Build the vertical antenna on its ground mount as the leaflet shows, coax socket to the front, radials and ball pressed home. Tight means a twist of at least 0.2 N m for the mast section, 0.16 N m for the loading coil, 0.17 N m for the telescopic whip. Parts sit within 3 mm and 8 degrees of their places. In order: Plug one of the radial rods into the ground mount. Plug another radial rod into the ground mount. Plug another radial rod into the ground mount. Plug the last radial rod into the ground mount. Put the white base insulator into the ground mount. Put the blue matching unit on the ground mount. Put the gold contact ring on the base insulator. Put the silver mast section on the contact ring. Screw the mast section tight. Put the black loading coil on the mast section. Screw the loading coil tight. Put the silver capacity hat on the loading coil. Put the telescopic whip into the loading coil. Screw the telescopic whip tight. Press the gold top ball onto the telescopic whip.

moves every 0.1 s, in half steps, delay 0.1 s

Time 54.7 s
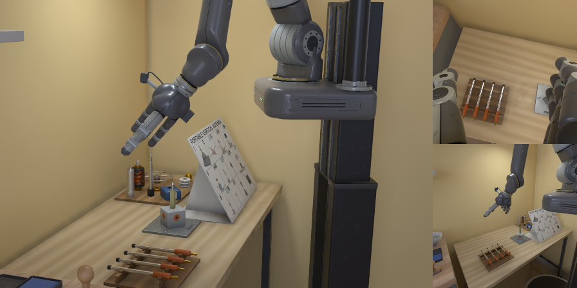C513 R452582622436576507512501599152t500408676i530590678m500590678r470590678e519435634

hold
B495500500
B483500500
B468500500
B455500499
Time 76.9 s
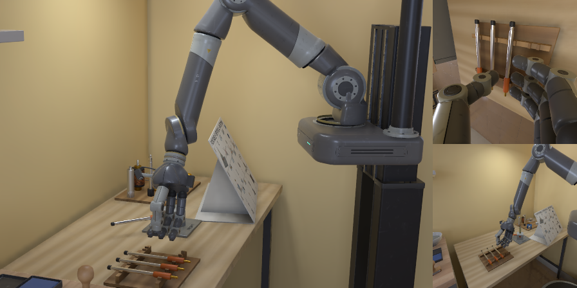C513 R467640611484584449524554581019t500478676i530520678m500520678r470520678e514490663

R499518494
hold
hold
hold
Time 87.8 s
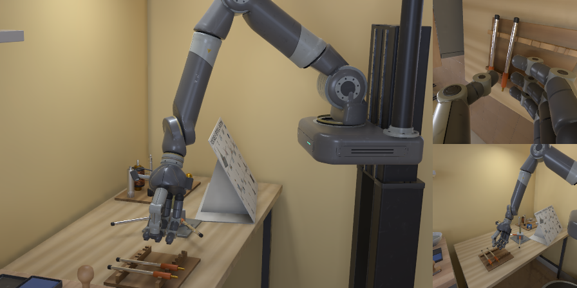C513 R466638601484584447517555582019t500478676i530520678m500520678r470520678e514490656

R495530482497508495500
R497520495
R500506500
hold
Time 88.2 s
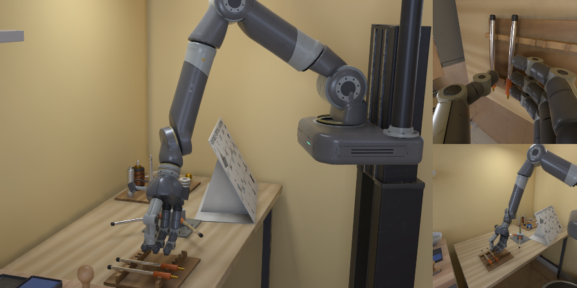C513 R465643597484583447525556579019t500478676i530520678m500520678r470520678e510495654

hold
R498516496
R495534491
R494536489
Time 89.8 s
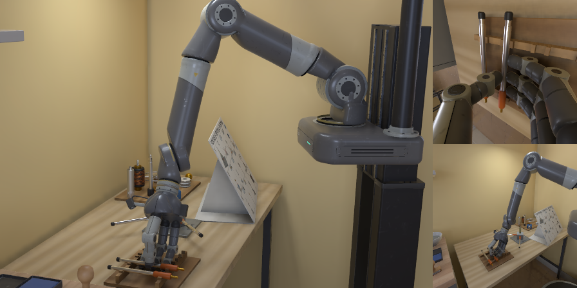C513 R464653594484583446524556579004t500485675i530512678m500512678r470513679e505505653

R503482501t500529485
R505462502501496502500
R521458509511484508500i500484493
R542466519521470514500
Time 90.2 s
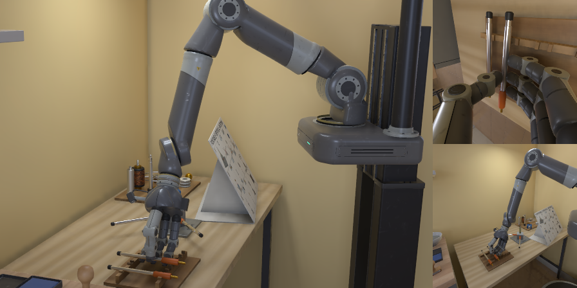C513 R465648595484583447521555581003t500485675i530512678m500512678r470513678e507501654

R569478527529452521500
R588488537537434523500
R598494541543424522500
R598496541542422521500
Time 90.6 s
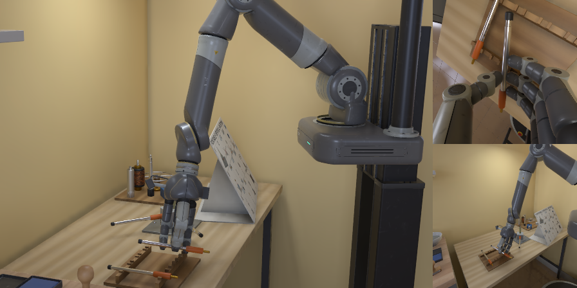C513 R481644602488592463477534591003t500485675i530512678m500512678r470513678e516489650

R585498537536430513500e547466444
R570500533531440506500e548476425
R562502533529444503500e550482419
R555500536528442501500e553486416
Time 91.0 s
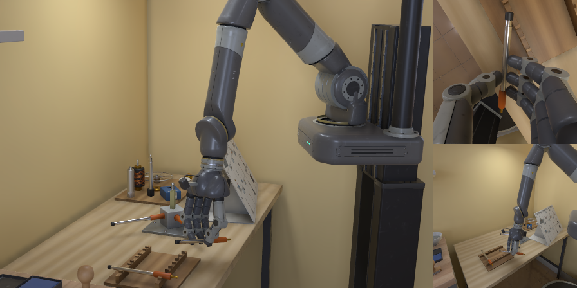C513 R500643612493599484427506568003t500485675i530512678m500512678r470513678e528480637

R550500544530438500500e555492412
R546500548532434497500e557498411
R541500560534424491500e554508410
R530500574535416486500e545516418
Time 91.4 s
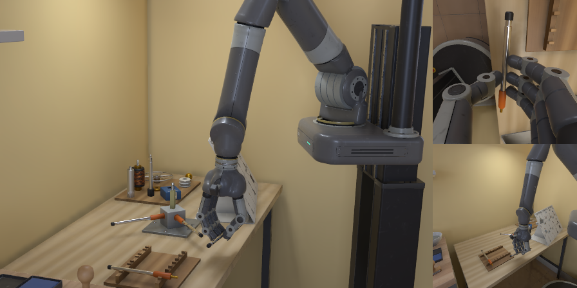C513 R510643623498600504403497523003t500485675i530512678m500512678r470513678e539479621

R517500584537414480500e530524432
R505500590536416474500e511532444
R490502596535416468500e493538456
R478502600533418464500e478544466
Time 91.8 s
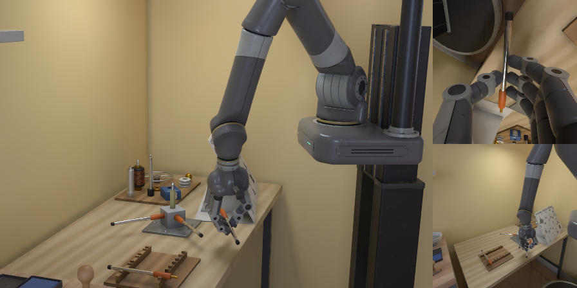C513 R512643640504596527406513467003t500485675i530512678m500512678r470513678e542483612

R472502605530420459500e467548477
R467502605529422456500e459552483
R466502604527428452500e456554489
R471504595526436455500e457556491
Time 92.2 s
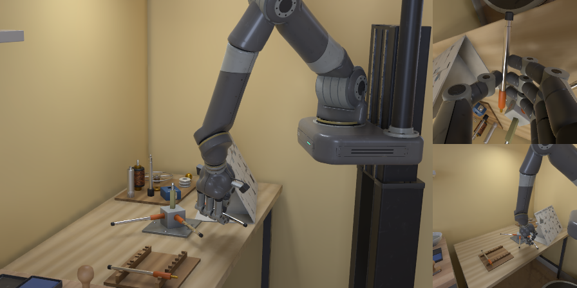C513 R505643666510584553457551426003t500485675i530512678m500512678r470513678e532495609

R479514572520450465500e466554486
R489524551515464476500
R496536531508472489500
R502542521504476498500
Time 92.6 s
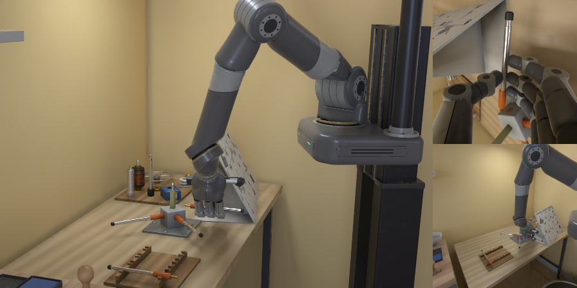C513 R501648679508577564492564424003t500485675i530512678m500512678r470513678e526506605

R505530522502474504500
R504514525500470504500
R502504526499466503500
R501500527500466500500
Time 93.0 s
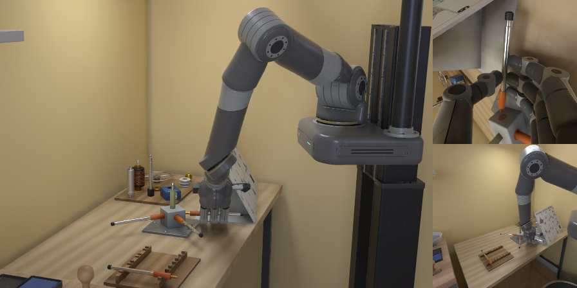C513 R502652683494576564505565424003t500485675i530512678m500512678r470513678e529513597

R500498525502466499500
R500498525502466499500
R499498523500470500500
R495498521500474500500
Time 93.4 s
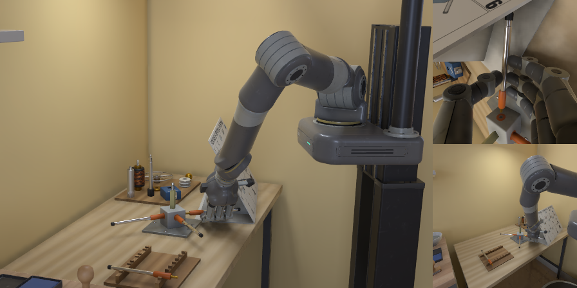C513 R501652689478576561527565428003t500485675i530512678m500512678r470513678e541530582

R494498519502476499500t500528485i500483492m500484492
R497498515502480499500
R499498507502488499500
R499498503
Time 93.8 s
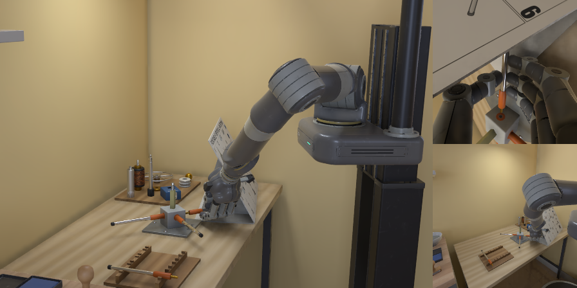C513 R500652692470576558537565434003t500485675i530512678m500511678r470513678e546540577

hold
hold
hold
R496498497499498503500
R493498495497496504500
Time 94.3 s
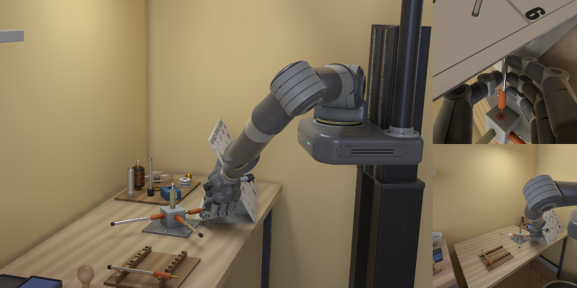C513 R500652692469576558537565434003t500485675i530512678m500511678r470513678e547542577

R491498496
R489498497
R488500495
R490500494
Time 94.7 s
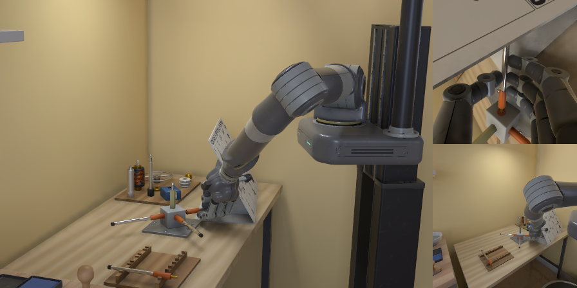C513 R497651691468576556538565434003t500485675i530512678m500511678r470513678e548542577

R491500496
R491500496
R491500496
R490500494
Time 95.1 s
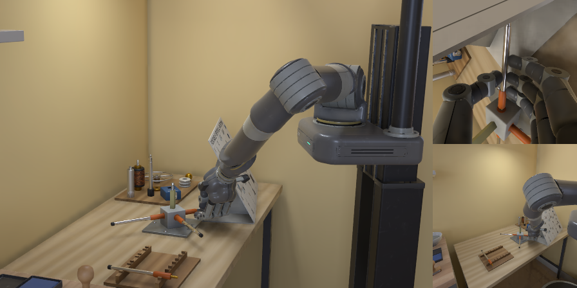C513 R495651690468576556537565434003t500485675i530512678m500511678r470513678e547540577

R490500494
R491500496
R487500493
R485500492
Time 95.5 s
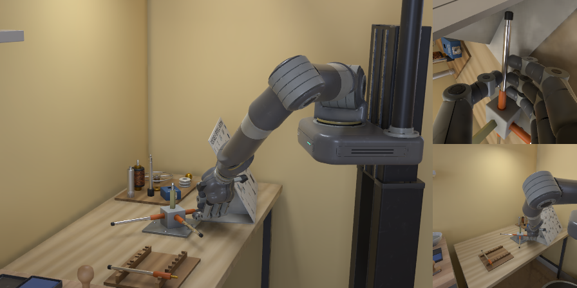C513 R494651689468576557537565434003t500485675i530512678m500511678r470513678e546539578

R481500490
R477500487
R498500501500500500500t500529484i500485493m500485493
R504502503
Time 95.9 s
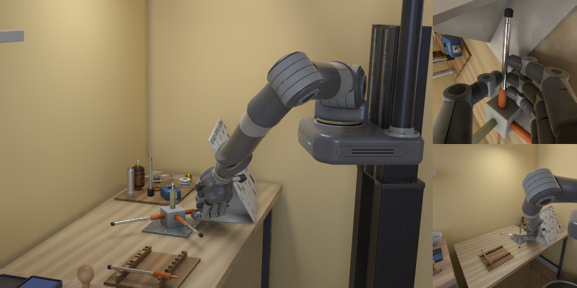C513 R493651688468576557538565434003t500485675i530512678m500511677r470513679e545537578

hold
R501502502
hold
hold
R502502504499500503500
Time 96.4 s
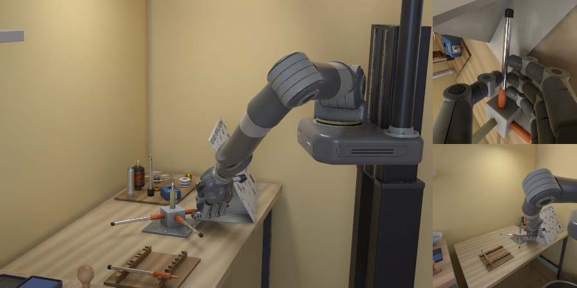C513 R494651688468576557537565434003t500485675i530512678m500511677r470513678e545537578

R505502506
R508502507
R509502509
hold
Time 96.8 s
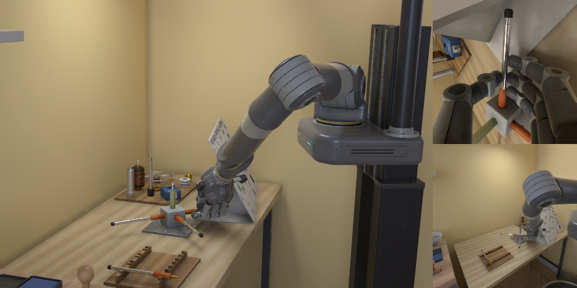C513 R494651688467576556537565434003t500485675i530512677m500511677r470513679e546538577

hold
R507502505t500515493i500493497m500493497r500491496
R505502504500502500500t500499500i500499500m500499500r500499500
Rt500499500i500501500m500501500r500502500
Rt500498500i500503500m500503500r500503500
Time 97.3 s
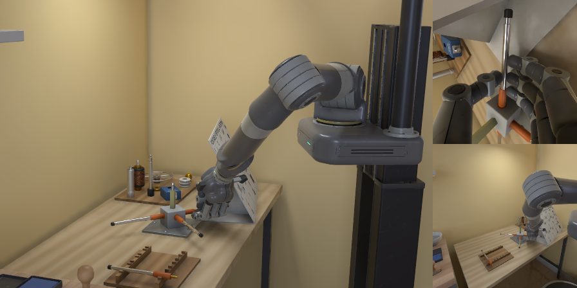C513 R494651688467576556536565433004t500484675i530512677m500512678r470514679e546538578

Rt500497500i500504500m500504500r500504500
Rt500495500i500506500m500506500r500506500
R500500500t500494500m500506500r500504499
Rt500497500
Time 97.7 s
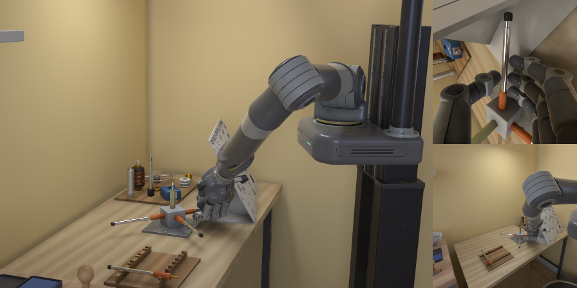C513 R494651689468576557536565433012t500480676i530516678m500516678r470518679e546539578

R501498497t500499500
R507482487i500501500
R509464475498502501500
R502456461488516511500
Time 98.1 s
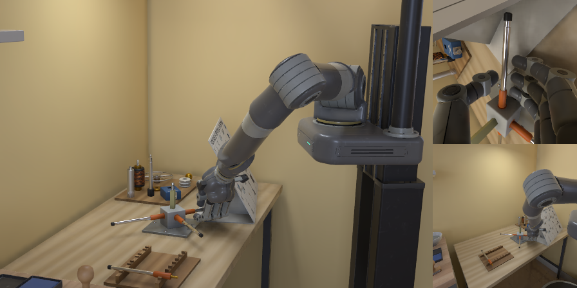C513 R495650688468576557536565433019t500477676i530519678m500520678r470520678e548536577

R493458452474530520500
R481466447466544525500
R472472447461552529500
R465476446457556530500
